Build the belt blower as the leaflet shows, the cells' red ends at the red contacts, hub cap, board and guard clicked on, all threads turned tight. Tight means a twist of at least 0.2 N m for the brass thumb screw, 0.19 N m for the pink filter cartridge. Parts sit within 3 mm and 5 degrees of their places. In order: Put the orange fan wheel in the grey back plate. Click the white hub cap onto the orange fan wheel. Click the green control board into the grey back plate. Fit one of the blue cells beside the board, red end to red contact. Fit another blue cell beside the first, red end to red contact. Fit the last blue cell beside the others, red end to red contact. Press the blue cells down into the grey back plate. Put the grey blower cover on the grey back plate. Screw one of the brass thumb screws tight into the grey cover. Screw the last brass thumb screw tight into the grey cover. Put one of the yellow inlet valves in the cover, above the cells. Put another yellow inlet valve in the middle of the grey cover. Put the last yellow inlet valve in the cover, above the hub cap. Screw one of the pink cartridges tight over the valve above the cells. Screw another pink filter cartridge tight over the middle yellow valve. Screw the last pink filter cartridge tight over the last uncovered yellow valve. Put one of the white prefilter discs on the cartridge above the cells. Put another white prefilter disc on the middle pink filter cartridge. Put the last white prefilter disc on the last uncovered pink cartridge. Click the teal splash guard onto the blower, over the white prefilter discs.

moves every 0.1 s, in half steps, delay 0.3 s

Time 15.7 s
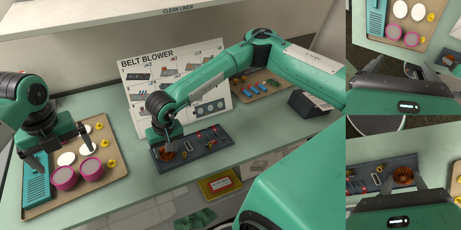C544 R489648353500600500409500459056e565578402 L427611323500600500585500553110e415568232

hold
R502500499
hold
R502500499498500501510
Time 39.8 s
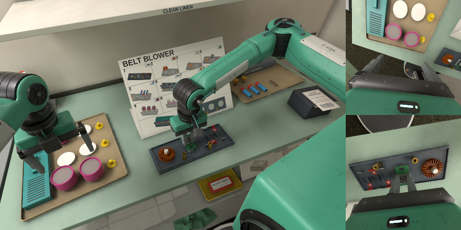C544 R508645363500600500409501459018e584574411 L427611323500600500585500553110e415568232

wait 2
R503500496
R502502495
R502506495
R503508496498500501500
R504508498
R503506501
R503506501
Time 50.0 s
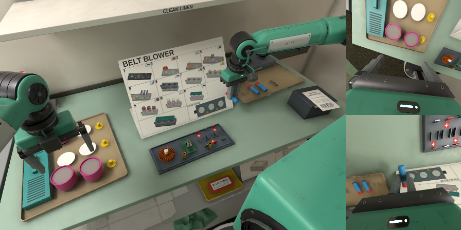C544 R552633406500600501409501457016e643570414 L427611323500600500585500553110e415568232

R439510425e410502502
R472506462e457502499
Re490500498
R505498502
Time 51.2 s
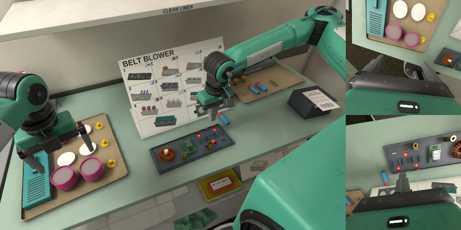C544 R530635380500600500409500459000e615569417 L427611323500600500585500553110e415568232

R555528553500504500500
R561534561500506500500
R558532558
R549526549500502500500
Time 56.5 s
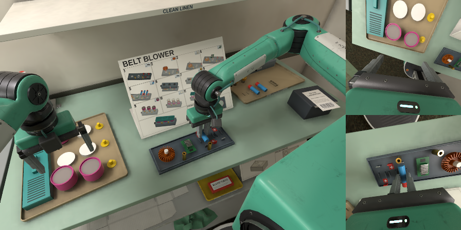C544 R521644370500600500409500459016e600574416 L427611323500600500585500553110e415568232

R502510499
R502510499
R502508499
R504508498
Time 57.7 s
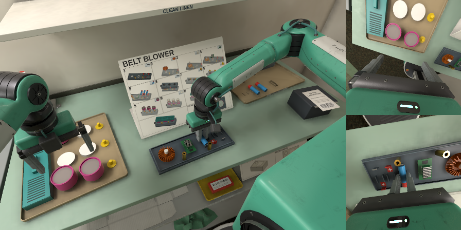C544 R521649370500600500409500459016e599577416 L427611323500600500585500553110e415568232

hold
R504500498500500500510
R504500498500500500509
hold
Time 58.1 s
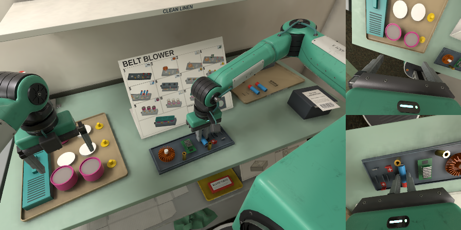C544 R521649370500600500409500459016e599577416 L427611323500600500585500553110e415568232

hold
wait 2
R509480509500504500500e513482503
R520462519500512500500
R542458544500532500500
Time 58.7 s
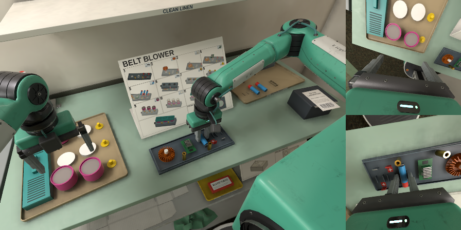C544 R521649370500600500409500459025e599577416 L427611323500600500585500553110e415568232

R563470565500554500500
R576474581500574500500
R578476582500588500500
R574478577502594499500e595490493
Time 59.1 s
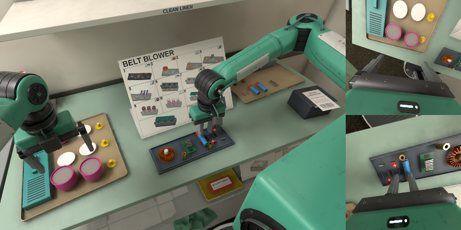C544 R525643374500600500405500469025e606573417 L427611323500600500585500553110e415567232

R570480575502596499500e590486489
R565484568500594500500
R564486567500594500500
R564488567501596497500
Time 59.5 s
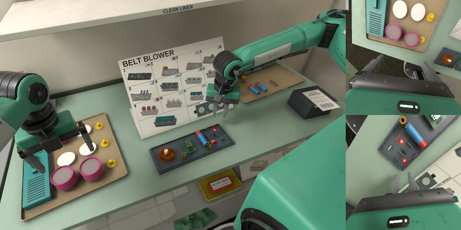C544 R539639389500600500402500521025e628571417 L427611323500600500585500553110e415568232

R563488565501596497500e563496482
R560490564500594500500e557498481
R561492566502596499500e559500480
R564494567502594499500e550502480
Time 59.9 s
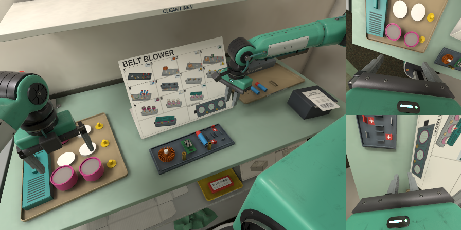C544 R552636404500600500438500578025e645570414 L427611323500600500585500553110e415568232

R566494570502596499500e548500479
R569498573500594500500
R573502576502594499500
R574512577502588499500
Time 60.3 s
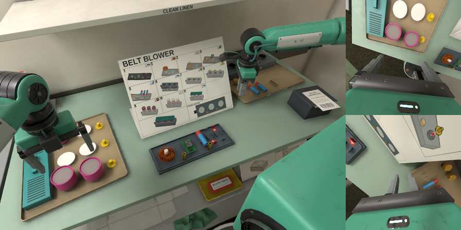C544 R564634418500600500502500600025e658570409 L427611323500600500585500553110e415568232

R572524574502580499500
R554536556500560500500
R535542534500540500500
R516528514502520499500
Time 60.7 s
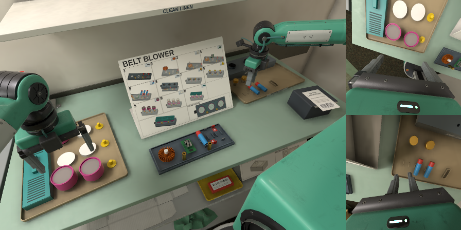C544 R581635435500600500571500571025e668572405 L427611323500600500585500553110e415568232

R506510504
hold
R501498497500500500500
hold
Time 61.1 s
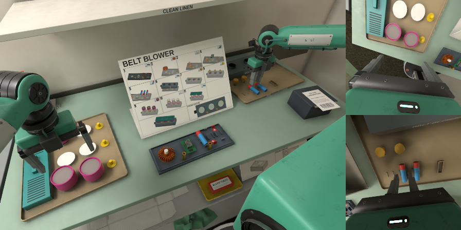C544 R589643444500600500590500544025e671575403 L427611323500600500585500553110e415568232

hold
R499498498
hold
hold
hold
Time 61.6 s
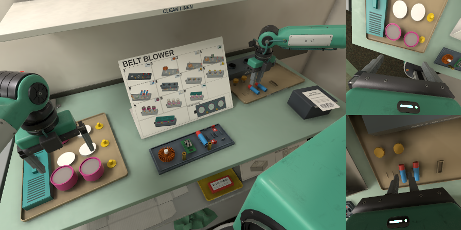C544 R589643444500600500590500544025e671575403 L427611323500600500585500553110e415568232

R502510495
R504520489e500498500
R504528489
R501528493
R500526496
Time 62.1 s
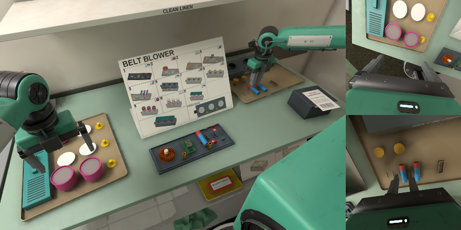C544 R589644444500600500590500544025e671575403 L427611323500600500585500553110e415568232

R501520497
R502510499
R502502499
hold
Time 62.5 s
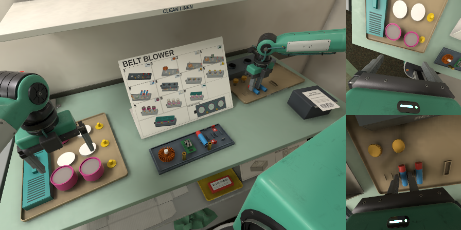C544 R589650443500600500590500544025e671576403 L427611323500600500585500553110e415568232

hold
R502498499500500500475
hold
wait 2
R498486496500498500500
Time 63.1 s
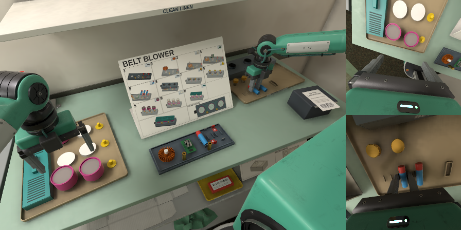C544 R589651443500600500590500544025e671577403 L427611323500600500585500553110e415568232

R496462493500494500500
R483444479501476502500
R463442456501452502500
R445452433500430500500
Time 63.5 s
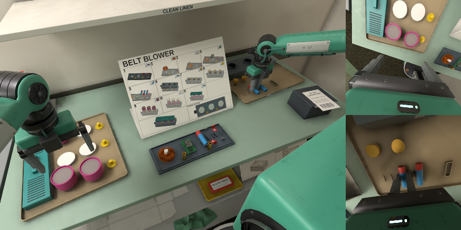C544 R589650443500600500590500544016e671577403 L427611323500600500585500553110e415568232

R434466425500416500500e465482519
R436480425499410498500e460484522
R438488428500406500500e452492524
R444494432498408501500e457496521
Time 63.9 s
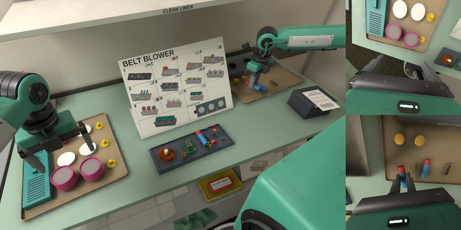C544 R582640435499600501572500570016e669574404 L427611323500600500585500553110e415568232

R446496435498406501500e452494521
R447498437498408501500e448492521
R447498437500406500500
R447500437500406500500
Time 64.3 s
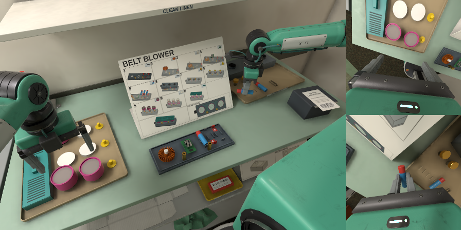C544 R569637420500600500512500599016e660571408 L427611323500600500585500553110e415568232

R448502436498406501500
R447504437498408501500
R447506437498408501500e430498517
R444506432498406501500e423496516
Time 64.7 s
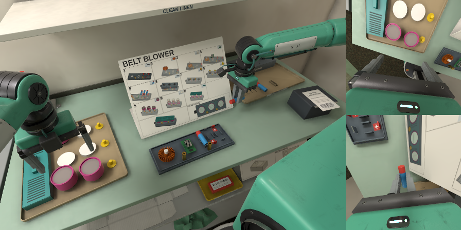C544 R558637407500600501447500585016e649570412 L427611323500600500585500553110e415568232

R443506430501406502500e417500512
R439510425501410502500e410508511
R435514423498414501500e401508507
R440516429498428501500
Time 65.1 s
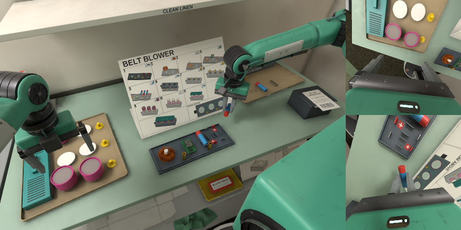C544 R546638393501600500406501533016e635570416 L427611323500600500585500553110e415568232

R451520442500446500500
R471514463500470500500
R489506483
R500500496499498503500
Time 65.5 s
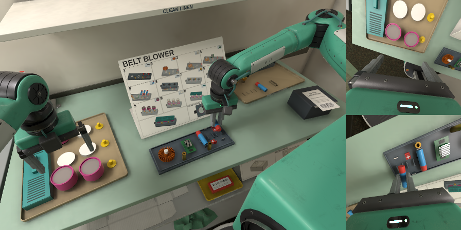C544 R533642378500600500404500472016e615571417 L427611323500600500585500553110e415568232

hold
hold
R502498499500500500500
hold
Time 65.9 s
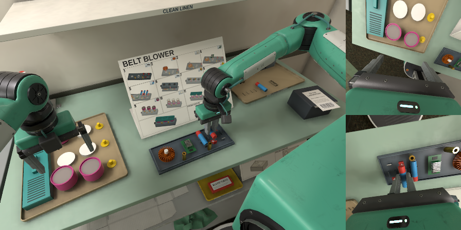C544 R529644373500600500409500459016e608573417 L427611323500600500585500553110e415568232

hold
hold
R504500498
R504504498
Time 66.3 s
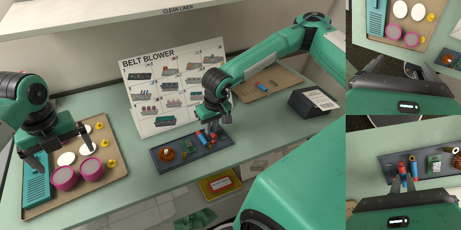C544 R529644373500600500409500459016e609573417 L427611323500600500585500553110e415568232

R504508498
R504510498
R504510498
R502510499
R502510499
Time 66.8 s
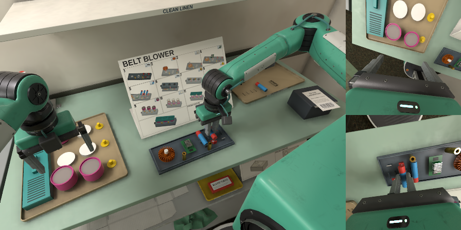C544 R529645373500600500409500459016e609573417 L427611323500600500585500553110e415568232

R502510499
R504510498
R504512498
R504516500
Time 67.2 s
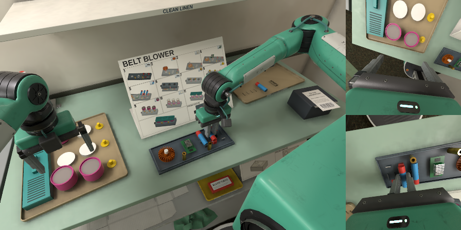C544 R529647373500600500409500459016e608575417 L427611323500600500585500553110e415568232

R504516500
hold
R504506500
R504502500
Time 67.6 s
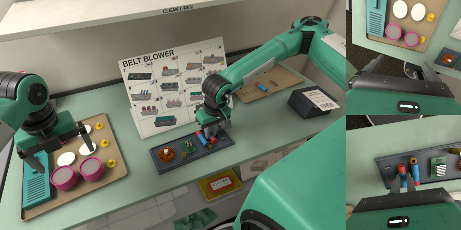C544 R529649373500600500409500459016e608576417 L427611323500600500585500553110e415568232

R504500500
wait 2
R504500500499500498510
R503500501500500500509
R502500499500500500500
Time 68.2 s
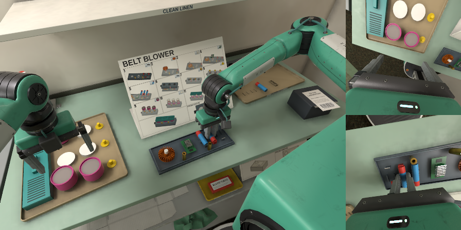C544 R529649373500600500409500459016e608576417 L427611323500600500585500553110e415568232

hold
hold
hold
R511484508
R521468521
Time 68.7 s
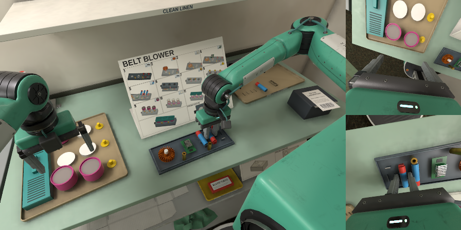C544 R529649373500600500409500459025e608576417 L427611323500600500585500553110e415568232

R544468543
R566480566e591486500
R584490585e615488494
R590492592500498500500
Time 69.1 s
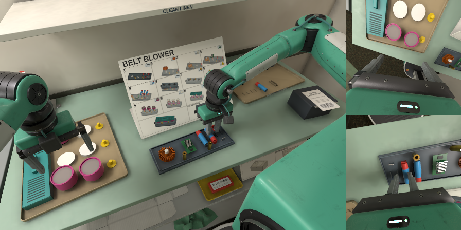C544 R531646375500600500409500459025e611574417 L427611323500600500585500553110e415568232

R594492596
R593492594
R594494596
R594496596e597502466
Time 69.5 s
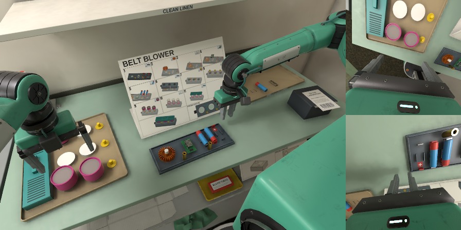C544 R549643394500600500409500458025e634572416 L427611323500600500585500553110e415568232

R593496594500498500500e581498465
R593496594
R594498596
R592498595
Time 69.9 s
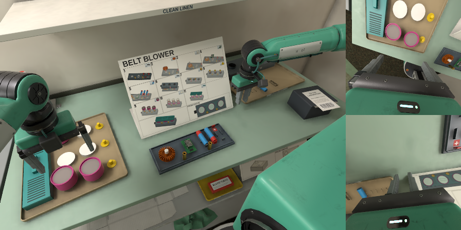C544 R568642414500600500409499458025e657574410 L427611323500600500585500553110e415568232

R585500587
R579500579502498499500
R566502566
R549506549e508498494
